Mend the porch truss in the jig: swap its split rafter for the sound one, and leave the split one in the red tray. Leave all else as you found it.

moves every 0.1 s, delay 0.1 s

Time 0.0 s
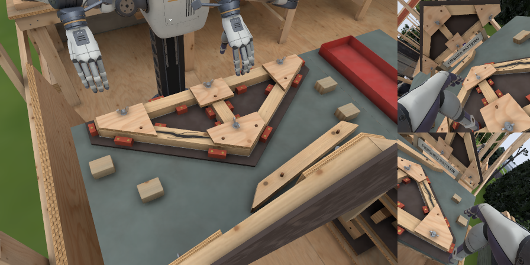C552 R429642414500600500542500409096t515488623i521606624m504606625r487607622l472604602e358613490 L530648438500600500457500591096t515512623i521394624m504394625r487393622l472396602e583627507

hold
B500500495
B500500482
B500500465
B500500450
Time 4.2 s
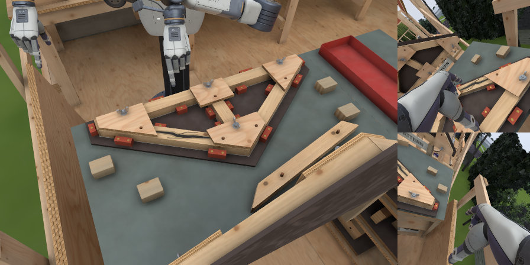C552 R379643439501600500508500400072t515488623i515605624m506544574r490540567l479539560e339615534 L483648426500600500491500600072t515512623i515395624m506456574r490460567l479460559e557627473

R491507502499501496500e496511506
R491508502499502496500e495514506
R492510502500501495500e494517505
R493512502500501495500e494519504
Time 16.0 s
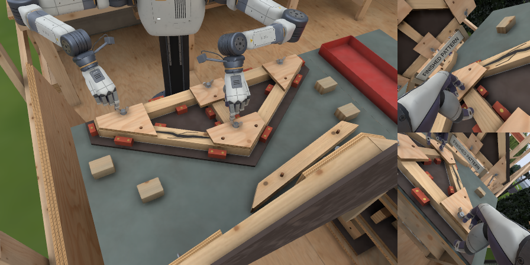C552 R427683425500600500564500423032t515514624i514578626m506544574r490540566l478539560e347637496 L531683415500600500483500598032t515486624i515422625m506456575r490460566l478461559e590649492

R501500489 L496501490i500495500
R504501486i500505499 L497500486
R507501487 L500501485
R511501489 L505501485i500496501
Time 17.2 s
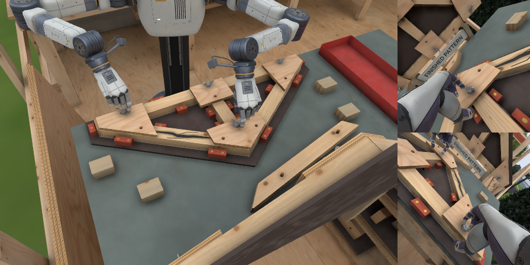C552 R437683425500600500564500423035t515514624i514584626m506544574r490540566l478539560e351637490 L540683411500600500483500598034t515486624i515417625m506456575r490460566l478461559e593649494

R490500513 L497499517i499504500
R486500509i501494500e491498513 L492499515i499505500
R484500505i501493500 L488499512i500506500
R484500499 L485500507i501506500
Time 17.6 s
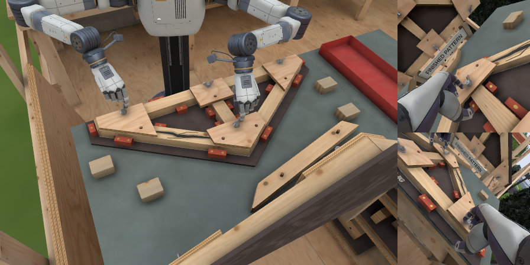C552 R432683429500600500564500424034t515514624i516582626m506544574r490540566l478539560e348637495 L537683417500600500482500598034t515486624i513418625m506456575r490460566l478461559e594649496

R484500494i500494499 L483500503i501506500
R487500488i500495499 L482500497i501506500
R491500485i499497499 L484500492
R496500484 L488500487i502503500
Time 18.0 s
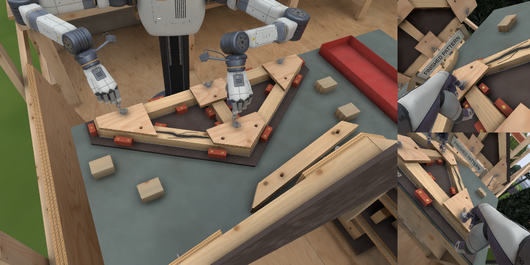C552 R427683425500600500565500424030t515514624i516575625m506544574r490540566l478539560e347637496 L531683416500600500482500598031t515486624i514424625m506456575r490460566l478461559e591649492

R501501483i499502500 L493500484i502500500
R507501485i499504501 L499501483i501498500
R512501488i498505501 L505501483i501496501
R516501492i498506501 L510501485i500495501
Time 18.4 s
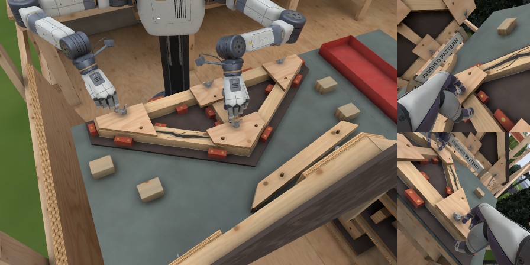C552 R430683419500600500564500424030t515514624i515575625m506543574r490540566l478539560e350637491 L530683409500600500483500598030t515486624i516426625m506456575r490460566l478461559e587649489

R517501497i499506500 L514501489i500494501
R516500503i500506500 L517501495i499494500
R515500509 L518500500i499494500
R511499513i500503500 L516500506
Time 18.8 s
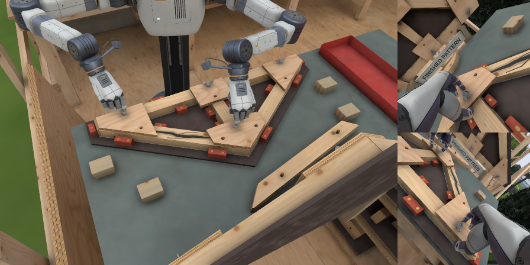C552 R435683420500600500564500423033t515514624i514580625m506544574r490540566l478539560e353637488 L536683407500600500483500599032t515486624i516421626m506456575r490460566l478461559e589649491

R508499516 L514500510i498497500
R501499516i501500500e494496508 L510500514i498499499
R496500516i502498500 L505499516
R491500514i502496500 L498499517i499503499
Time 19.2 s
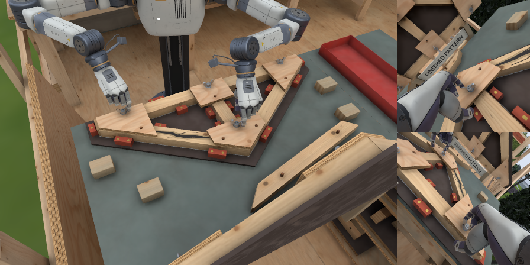C552 R436683426500600500564499423035t515514624i514585625m506544574r490540566l478539560e351636491 L540683412500600500483500598035t515486624i514416625m506456575r490460566l478461559e594650495

R487500511i502494500 L493499516i500504500e505496505
R484499505i501493500 L488499512i500506500
R483499500i500493500 L485499508i501507500
R484499494i500493500 L483500503i501507500
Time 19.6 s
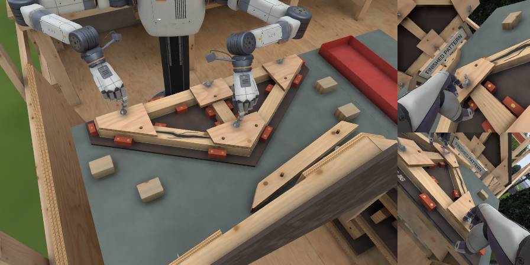C552 R431683429500600500565500424033t515514624i516581625m506544574r490540566l478539560e347637496 L536683417500600500482500598034t515486624i514417625m506456575r490460566l478461559e594649496

R486500490 L483500498i502506500
R491501486i499496500 L484500493i502505501
R495501484 L487500488i501502501
R501501483i498501500 L493500485i500498500
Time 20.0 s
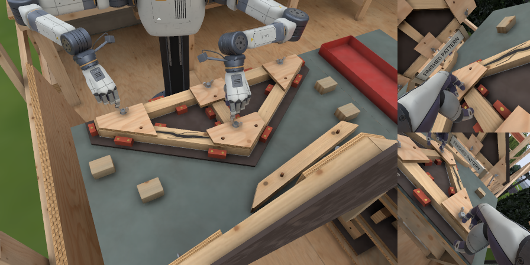C552 R427683424500600500565500424030t515514624i516574625m506544574r490540566l478539560e347638495 L530683415500600500482500598031t515486624i515424626m506456575r490460566l478461559e590649491

R506501484 L499501484
R511501488i499504500 L504500484
R515500493i500503500e510495487 L508500486
R516499498e509494489 L512499490
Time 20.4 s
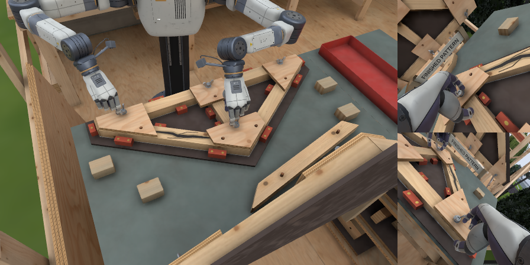C552 R431683419500600500564500424031t515514624i515578625m506544574r490540566l478539560e351637490 L531683408500600501483500598032t515486624i515421625m506456575r490460566l478461559e587649489

R516499503 L515500495
R514500508i500501500 L516501500
R511500511 L515500504
R506500512 L511500508
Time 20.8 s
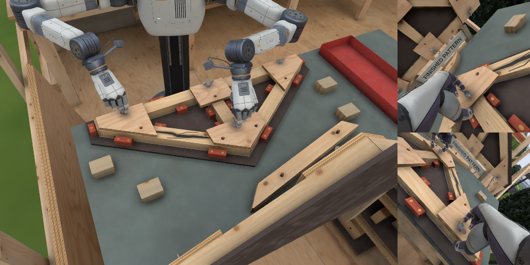C552 R437683422500600500564500423032t515514624i515579625m506544574r490540566l478539560e353636488 L538683408500600500482500598032t515486624i515421625m506456575r490460566l478461559e590649491

R502500512 L508500509
R499500509 L504500508
R498500505 L502500505
R499500502
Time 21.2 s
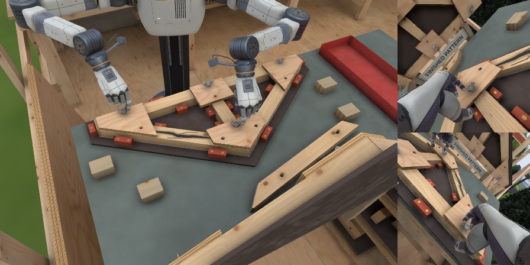C552 R436683425500600500564500423032t515514624i515579625m506544574r490540566l478539560e352636490 L539683411500600500483500598032t515486624i515421625m506456575r490460566l478461559e593649494

hold
hold
R501500499 L500500499
R503500495 L500499495
R506500491 L501499490
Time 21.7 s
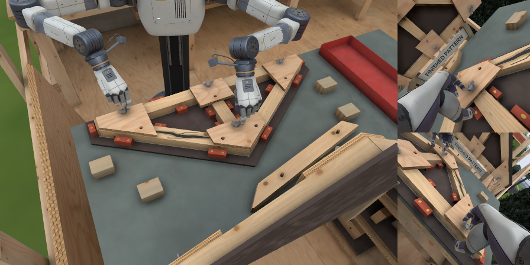C552 R437683425500600500564500423032t515514624i515579625m506544574r490540566l478539560e352636489 L539683410500600500482500598032t515486624i515421625m506456575r490460566l478461559e592649494

R507500490 L501500487
R506499491 L501500488
R504499494 L500499493
hold
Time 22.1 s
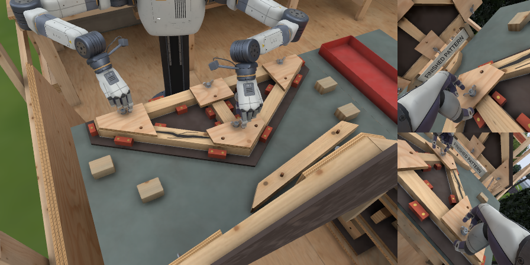C552 R439683421500600500564500424032t515514624i515579625m506544574r490540566l478539560e355636486 L540683406500600500483500598032t515486624i515421625m506456575r490460566l478461559e590649492

hold
hold
Rt500505500i500495500 Lt500495500i500505500
hold
Rt500505500i500495500 Lt500495500i500505500
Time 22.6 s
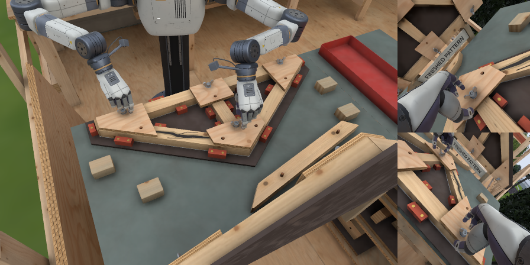C552 R439683421500600500564500423027t515517625i515576625m506543574r490540566l478539560e355636486 L540683406500600500483500598027t515483625i515425625m506456575r490460566l478461559e590649492

Rt500504500i500495500 Lt500496500i500504500
Rt500504500i500495500 Lt500496500i500504500
Rt500504500i500495500 Lt500496500i500504500
Rt500504500i500494500 Lt500496500i500504500
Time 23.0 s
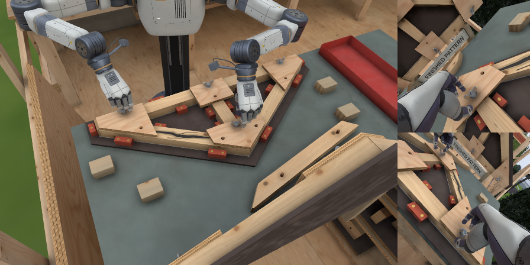C552 R439683421500600500564500423021t515522625i515571626m506543574r490540566l478539560e355636486 L540683406500600500483500598021t515479625i515429625m506456575r490460566l478461559e590649492

Rt500505500i500494500 Lt500495500i500504500
Rt500505500i500494500 Lt500495500i500504500
Rt499505500i500494500 Lt500495500i500504500
Rt499505500i500494500 Lt500495500i500504500
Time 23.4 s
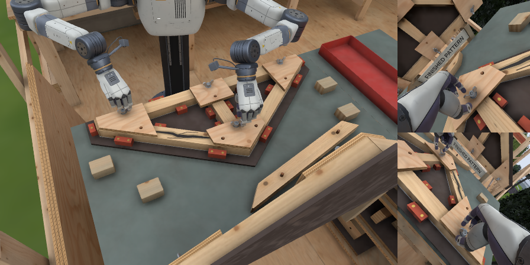C552 R439683421500600500564500423012t515527625i515564626m506543574r490540566l478539560e355636486 L540683406500600500483500598013t516473625i516433625m506456575r490460566l478461559e590649492

Rt500505500i501494500 Lt500495500i500504500
Rt500505500i501494500 Lt500495500i500504500
Rt500505500i501494500 Lt499495500i500505500
Rt500505500i501494500 Lt499495500i500505500
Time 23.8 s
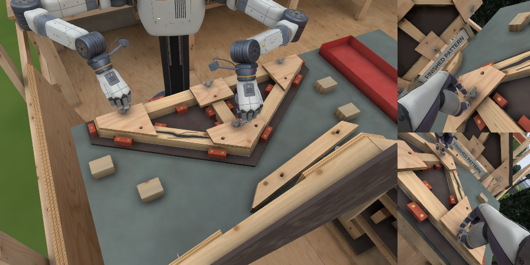C552 R439683421500600500564500423002t515533625i516557626m506543574r490540566l478539560e355636486 L540683406500600500483500598005t516467625i516438625m506456575r490460566l478461559e590649492

Rt500505500i500494500 Lt499495500i500505500
Rt500505500i500496499 Lt500495500i500505500
Rt500503499i500495499 Lt500495500i500505500
Rt501510496i502488496m500500498r500500498l501500498 Lt500495500i501506500
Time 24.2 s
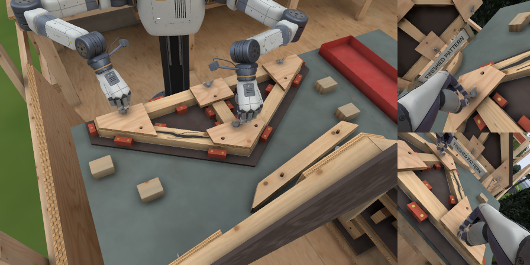C552 R439683421500600500564500423000t515537625i516554626m506544574r490540566l478539560e355636486 L540683406500600500483500598000t515461625i516444626m506456575r490460566l478461559e590649492

Rt502516493i504481492m500500497r500500497 Lt501493497i501507497m500500499r500500499
Rt503520492i504481492m500500497r500500497l501500497 L500501500t502487494i503513494m500500497r500500497l501499498
Ri503484493m500500497r500500497 Lt502481491i503518491
Rm500500497r500500497l501500497 Lm500500497r500500497l501499497
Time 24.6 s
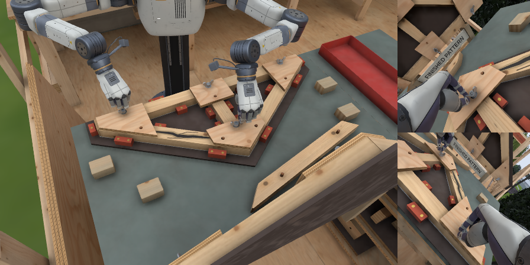C552 R440683421500600500564500424000t514537624i517550625m506544571r490540563l479539557e355636486 L540683406500600500482500598000t515459624i516445625m506456572r490460564l479461558e590649492

Rm500500497r500500497 Lt501484493m500500497r500500497
R499500500501499501500 L500500501500499500500m500500497r500500497l500500498
R499500501500493500500i503482492m500500497r500501497l500500498 L499500501500493500500t501484494m500500497r500500497l500500498
R499499501500487500500 L499499502500487500500
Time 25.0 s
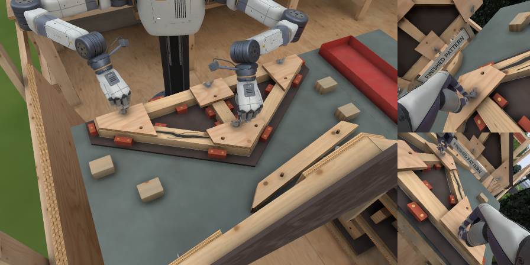C552 R439683421500600500566501424000t514538624i517551626m506544568r490540560l479539555e355636486 L540683406500600500481500598000t515459623i516445625m506456569r490460561l479460555e590649491

R498499501500486500500m500500497r500501497l500501498 L498498502500486500500m500500497r500499497l500499498
R498498501500488500500 L499498502500488500500
R499497501500493500500m500501497r500501499l500501499 L499497502500493500500m500500497r500499497l500499498
R499496501 L500496501500497500500
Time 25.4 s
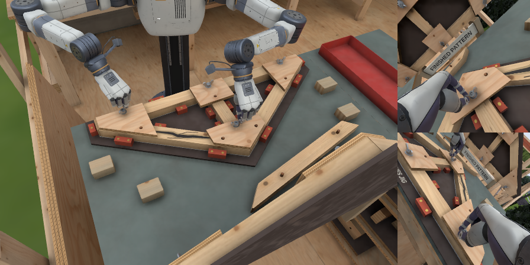C552 R439682421500600500578500438000t514538624i517551625m506544565r490541557l479540552e355637486 L539682406500600500463500593000t515459624i516445625m506456566r490459558l478459553e587649489

R500494501e500495500 L500494501m500500497r500499498l500499498e501494499
R500493500500500500500t504519493r499501499l500501499e501494500 L500493501
R500494500 L500494501
Lm500499499r499498499
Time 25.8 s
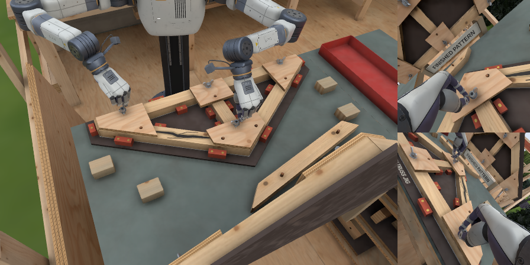C552 R439680421500600500579500438000t514538624i517551625m506545563r490542557l478541551e355636486 L539680407500600500462500593000t514459624i516446625m506456563r490458556l478458551e587647489

hold
Lt505484494
R500499500 L500499500
R500491500 L501491500
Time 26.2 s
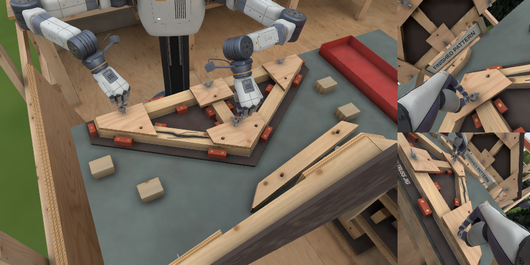C552 R439680421500600500579500438000t515538624i517551626m506545563r490542556l478541551e355635486 L539680407500600500462500593000t513459624i517446625m507455562r490457555l478458551e587647489

R502483497 L504483500
R511482484500502500500 L519482502500502500500
R521488470500504500500 L536487505500504500500
R529494459500505500500e535492469 L550495506500505500500e527498528
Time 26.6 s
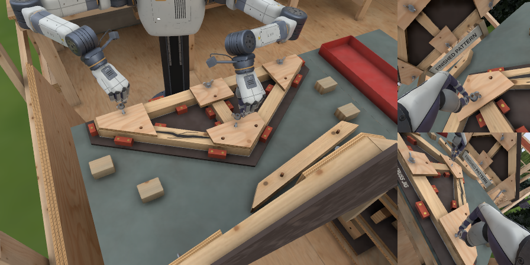C552 R441674417500600500578500437000t515538624i517551626m506545563r490542556l478541551e360633481 L544674407501600500464500593000t514459624i517446625m507455562r490457555l478458551e591645492

R532498455500505500500e540494468 L555499506500506500500e528499531
R531499454500506500500e544495469 L555500507500506501500e525501532
R531501454499506500500e547498471 L554500508500506501500e522502531
R531501454499506500500e550498474 L554500507500506500500
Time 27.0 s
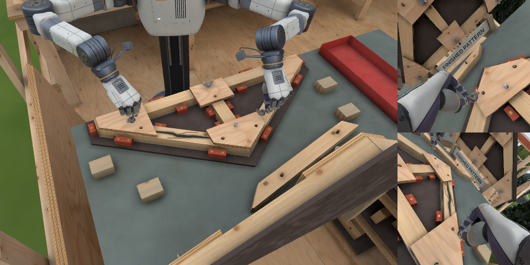C552 R456673396500600501572501430000t515538624i517551626m506545563r490542556l478541551e378631468 L569673411500600500473500596000t514459624i517446625m507455562r490457555l478458551e602645505

R531502453499506500500 L555500507500506500500
R530505455499506500500 L553505507500505500500
R527511459499505500500 L547512506500505500500t506484494
R520522470499504500500 L533522504
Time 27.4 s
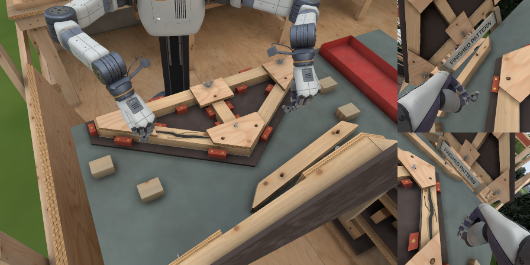C552 R468675378500600501566501425000t515538624i517551626m506545563r490542556l478541551e401633459 L591675414500600500481499598000t514459624i517446625m507455562r490457555l478458551e607647515

R511533482 L518532502499502499500
R503539492 L506537501
R500537497499501500500e500517499 L501536501500500500500
R499532500e497513500 L499531500
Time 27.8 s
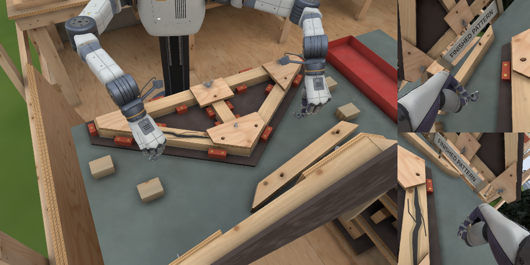C552 R472687373500600501565500424000t515538624i517551626m506545563r490542556l478541551e408641458 L596688414500600500483500598000t514459624i517446625m507455562r490457555l478458551e608651519

R500526501e498509500 L500526500
R500520501 L500519500
R500512500 L500512500
R499506500 L500506500
